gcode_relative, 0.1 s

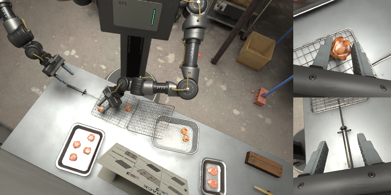R 336 -328 127, 22 67 -71, 95 -31 0, 53. L 457 -137 53, 43 -59 -68, -81 -59 0, 34. Base. Camera 876 32 1137, -43 6 -90, -8 99 11

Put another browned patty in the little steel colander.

T2 G91 G1 X5.3 Y16.5 Z13.9 A0.3 B1.2 C2.0 S32.1
